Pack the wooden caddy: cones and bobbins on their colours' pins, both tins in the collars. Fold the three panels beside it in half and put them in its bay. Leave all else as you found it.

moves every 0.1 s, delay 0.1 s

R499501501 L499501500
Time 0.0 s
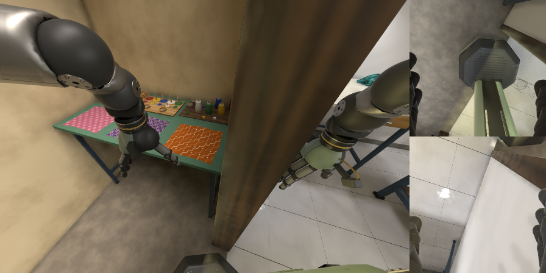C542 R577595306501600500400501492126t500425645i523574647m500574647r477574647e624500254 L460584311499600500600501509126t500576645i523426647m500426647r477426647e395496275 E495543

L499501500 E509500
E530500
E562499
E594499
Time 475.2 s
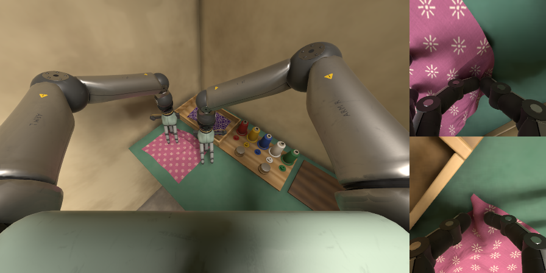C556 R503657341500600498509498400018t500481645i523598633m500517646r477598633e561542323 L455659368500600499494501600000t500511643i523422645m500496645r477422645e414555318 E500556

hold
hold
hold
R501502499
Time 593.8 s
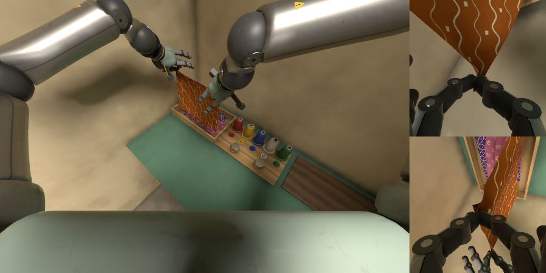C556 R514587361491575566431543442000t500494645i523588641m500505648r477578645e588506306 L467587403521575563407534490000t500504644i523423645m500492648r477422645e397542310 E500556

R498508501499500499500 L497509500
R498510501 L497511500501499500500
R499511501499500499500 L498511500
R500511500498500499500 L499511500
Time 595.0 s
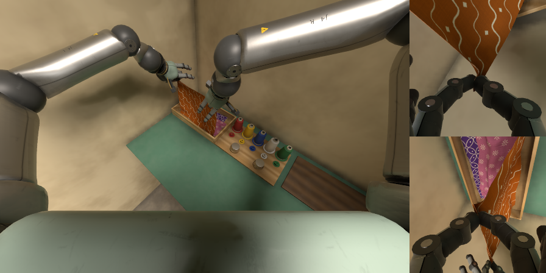C556 R514602363497581558433542438000t500494645i523588641m500505648r477578645e582513312 L466602405520574564407534489000t500504644i523423645m500492648r477422645e396549310 E500556

R507511506497501498500e499503502 L507511506501499501500
R507511507496501499500e500502501 L507511507
R507510508496500499500e502505502 L508511507
R509511509497500498500 L508511508
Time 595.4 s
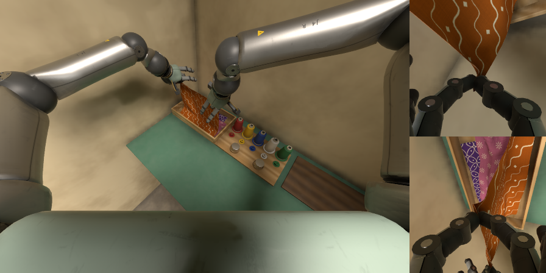C556 R517607367500584554434540437000t500494645i523588641m500505648r477578645e582515313 L469607408519574565406534489000t500504644i523423645m500492648r477422645e400552312 E500556

R510511510497500498500 L510510509
R509511510497500499500 L510510509
R509510509497501499500 L509511509500500501500
R509510509496501498500 L508511508
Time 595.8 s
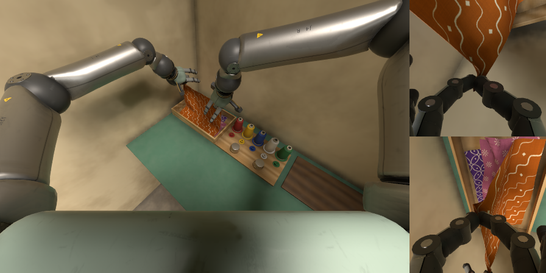C556 R521612371502587549434538435000t500494645i523588641m500505648r477578645e583519314 L473612412518574564406533489000t500504644i523423645m500492648r477422645e405554314 E500556

R508511509496500498500 L509511508
R508511508497500499500 L508511508501499501500
R508510508497500499500 L508510507
R508511508496500499500 L508510507
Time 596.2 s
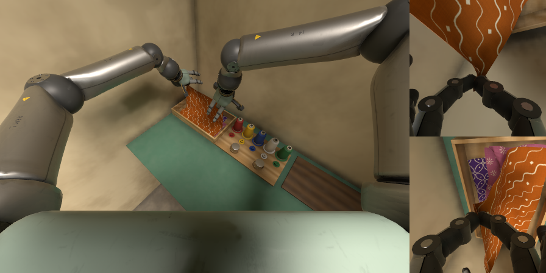C556 R524616375504590544435536433000t500494645i523588641m500505648r477578645e582522316 L476617417517574565406532488000t500504644i523423645m500492648r477422645e411556317 E500556

R507511508496500499500 L507511507
R507511508497501500500 L507511507
R507511508496501500500 L507511507500500501500
R508511508496500499500 L508511507
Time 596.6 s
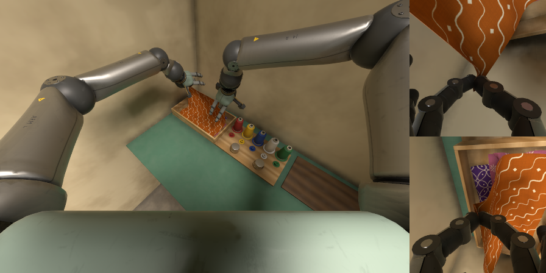C556 R527621379505592539435533432000t500494645i523588641m500505648r477578645e582525317 L479622420517574565406532488000t500504644i523423645m500492648r477422645e416558319 E500556

R507510507497500499500 L508510507e517500505
R507511507497500499500 L507511507
R507511507496500499500 L507510507500500501500
R507510508496500500500 L507510507
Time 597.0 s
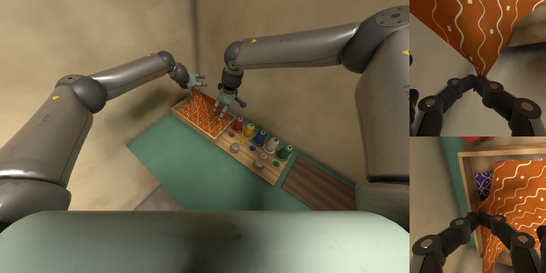C556 R531626383507594533435530430000t500494645i523588641m500505648r477578645e580528318 L483626424516575565406531488000t500504644i523423645m500492648r477422645e422559320 E500556

R506509507497500500500 L506509506
R506508505497500499500 L505508504
R504506504 L504506503500499500500
R502505503499500500500 L504505503
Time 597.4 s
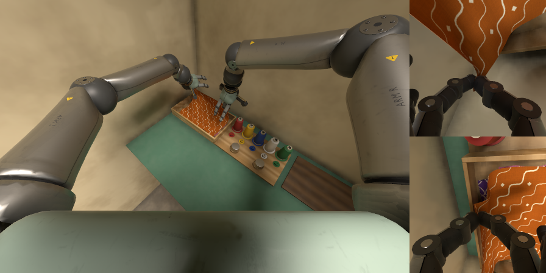C556 R533629386508596528435526429000t500494645i523588641m500505648r477578645e578531319 L485630427515575564405530488000t500504644i523423645m500492648r477422645e429561321 E500556

R502504502499500500500 L503504502
R502503501499500500500 L502503501
hold
hold
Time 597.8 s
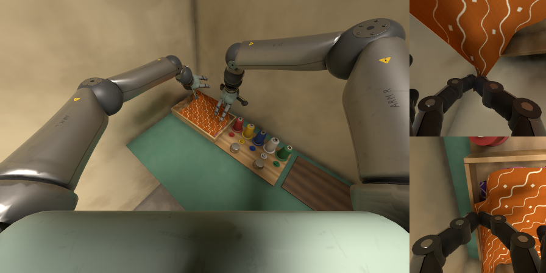C556 R534631387508596527435525428000t500494645i523588641m500505648r477578645e577532320 L486631428515575564406530487000t500504644i523423645m500492648r477422645e432562322 E500556

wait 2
R500501499499500500500 L499501498499500500500
R499502498498500501500 L498502497
R497504496497500501500 L497503495499499500500
R496505495497500502500 L495504494498499500500
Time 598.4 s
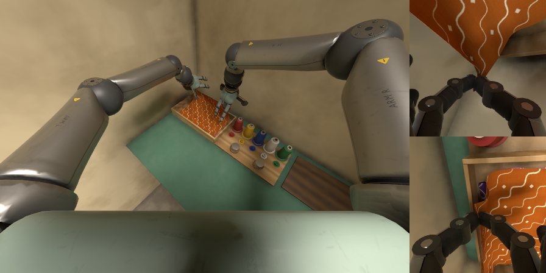C556 R534631387507597525435524428000t500494645i523588641m500505648r477578645e577533320 L486632428515576564406530487000t500504644i523423645m500492648r477422645e432562322 E500556

R495506493496500502500 L495505493497499500500
R495506492495500503500 L494507492496498500500
R493507492494500503500e493503502 L493508491496498500500
R493508492494500503500 L492508491497498500500
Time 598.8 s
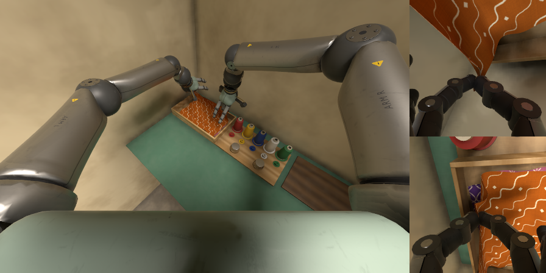C556 R532633384504598519434517427000t500494645i523588641m500505648r477578645e576535320 L484634425514578561406529484000t500504644i523423645m500492649r477422645e431562322 E500556

R493508492494499503500 L492508491496499500500
R494508492494499503500 L492508491496498499500
R494508492494500504500 L494507491496498499500
R493509491494500504500 L493508490496498500500
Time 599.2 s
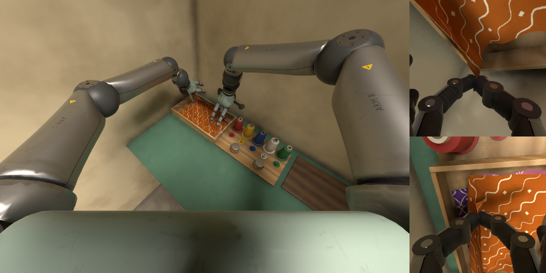C556 R529637381499600510434507425000t500494645i523588641m500505648r477578645e574537321 L480637422513582556406529479000t500504644i523423645m500492649r477422645e429563321 E500556

R493509491494500503500 L493507491496498500500
R493508492494500503500 L493508491496498500500
R493508492494500503500 L493508491495498500500
R494509491494500503500 L492508491495498500500
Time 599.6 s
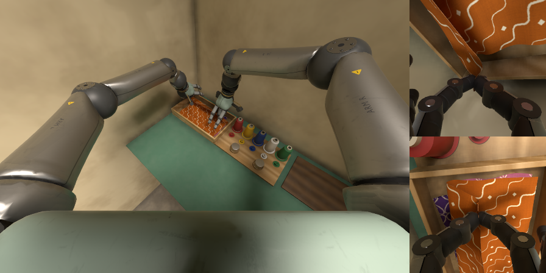C556 R525641377494600501434497425000t500494645i523588641m500505648r477578645e572540322 L477641418511585552407528475000t500504644i523423645m500492649r477422645e427564321 E500556

R494508491495499503500 L493508492495498499500
R494508491495499503500 L492508491495498500500
R493509491494500503500 L493508491495498500500
R493509491494500503500 L493508491495498500500
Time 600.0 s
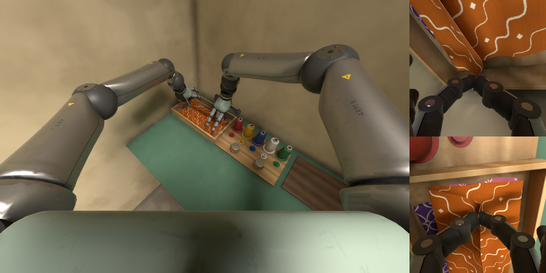C556 R522644374490599492435487425000t500493645i523588641m500505648r477578645e570544323 L474644414510589545408526470000t500504644i523423645m500492649r477422645e427565320 E500556

R494509492495500503500 L493508491496498499500
R494509492495500502500 L493508491496498499500
R494508491 L493508492495498500500
R493508491499500501500 L494508492496498500500
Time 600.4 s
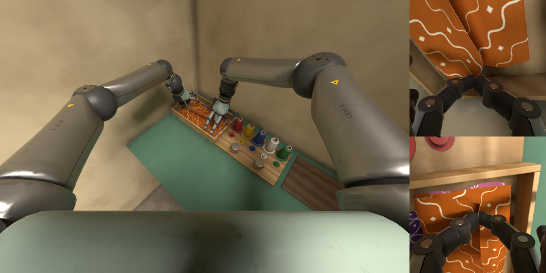C556 R519648370486598484435478427000t500493645i523588641m500505648r477578645e566548323 L471648411510591540409525466000t500503644i523423645m500492649r477422645e426566320 E500556

R494509492 L494508492497498500500
R495509492 L494508492496498500500
R495508492 L494507493496498500500
R495507493 L495507493497499500500
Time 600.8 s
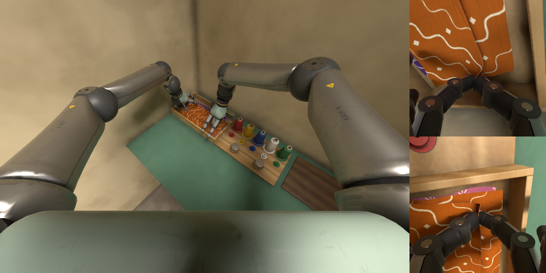C556 R517652367485597483435477427000t500493645i523588641m500505648r477578645e567550323 L468651408509594534411523462000t500503644i523423645m500492649r477422645e427567320 E500556

R495506494 L496507494497499500500
R496506495 L496506495
R497504496 L497504496499499500500
R498502497 L498502497499499500500
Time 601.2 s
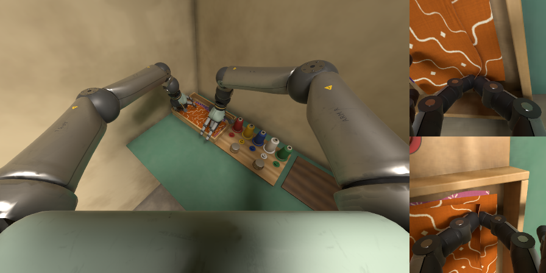C556 R515654365485597483435477427000t500493645i523588641m500505648r477578645e567552323 L466654405509595530411521459000t500503644i523423645m500492649r477422645e427568320 E500556

hold
hold
hold
R499501497
R498501496t500516492
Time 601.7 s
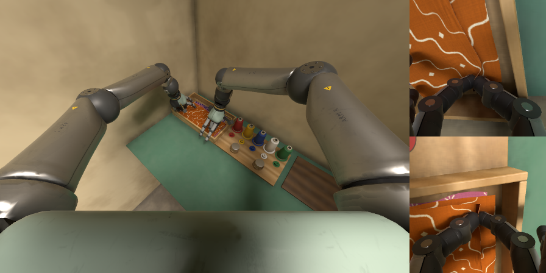C556 R514655364485597483435477427000t500493645i523588641m500505648r477578645e567552323 L466655405508595529412521458000t500503644i523423645m500492649r477422645e427568320 E500556

R499500497t500511494i500504497m500480489r500507497 Lt500492496i500493497m500521489r500493497
Rt500506498i500508494m500490495r500514492 L501500499t500498498i500483491m500511494r500486492
R501500500t500498499i500514489m500502498r500521486 L502499500t500506501i500481489m500500498r500480487
R502500501t500501499i500514489m500499498r500518487 L503499500t500503501i500485490m500503498r500484489
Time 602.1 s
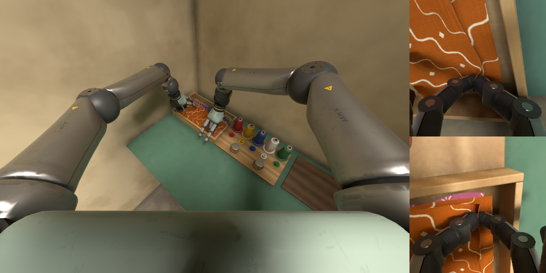C556 R513655364485597483436477427000t500493645i523589640m500505648r477584642e567552323 L466655405508595529412521458000t500504644i523415642m500492649r477416642e428568320 E500556

R502500501t500497499i500510492m500502498r500513491 L503499500t500506501i500490492m500500498
R502499500t500498500i500504496m500500499 L503499500i500494494m500501498r500495496
R501499500t500494500i500502498m500503498 L503499500t500508500i500496496m500497498r500496497
R501500501t500496500i500501499m500502499 L503499500t500503500m500499500
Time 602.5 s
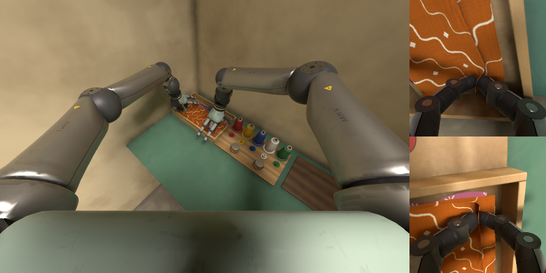C556 R514655364485597483435477427000t500491645i523602630m500508647r477603629e567552323 L467654406508595529412521458000t500509645i523400631m500492647r477401632e429568320 E500556

R501500500t500495500m500505500 Lt500504500m500496501
Rt500498500m500503501 L501499499t500502500
R501498499t500495500m500505501 L500497498t500505500m500494500
R501495499t500493500m500507500 L500495498t500507500m500491500
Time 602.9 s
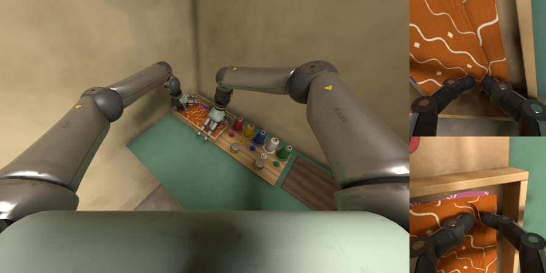C556 R514654365485597483436477427008t500486645i523603629m500512646r477603629e567552323 L468654406508595529412521458007t500514645i523398629m500489647r477398629e430568320 E500556

R500493499t500493500m500507500 L499493498t500507500
R500492499 L499491497
R500490499t500497500 L498489497
R500488499 L499488497
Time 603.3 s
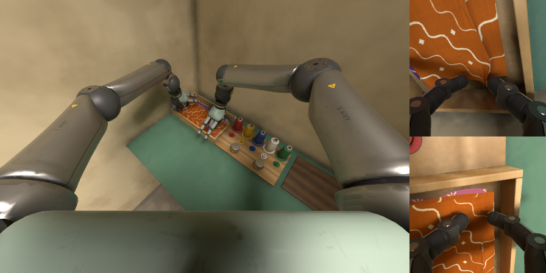C556 R515651365485597483436477427021t500480645i523603629m500519646r477603629e568550323 L467651405508595529412521458022t500521645i523398629m500481647r477398629e428567320 E500556

R500486499 L499486498
R500485499 L499485498
R500484498 L499484498
R501483499 L500483498
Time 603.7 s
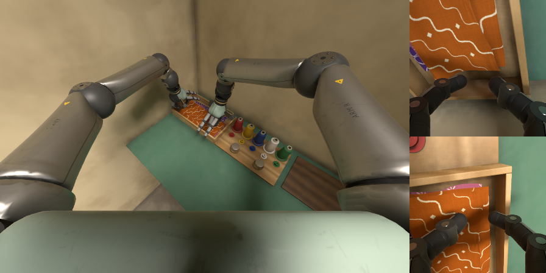C556 R514645365485597483436477427023t500479645i523603629m500520646r477603629e569546323 L467645405508595530412521458024t500522645i523398629m500480647r477398629e426564320 E500556

R501484499 L501484499
R500487498 L501486499
R500490499 L500489499
R500493499 L500493499
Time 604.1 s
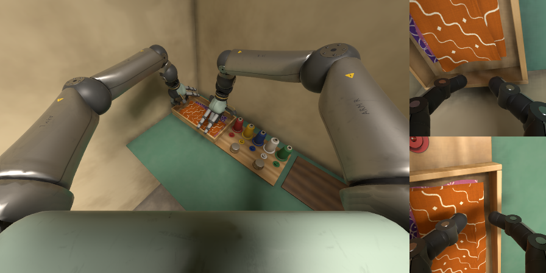C556 R515638365485597483435477427023t500479645i523603629m500520646r477603629e570542322 L467638405508595529411521458024t500522645i523398629m500480647r477398629e425560321 E500556

R500496499 L500497499
hold
hold
hold
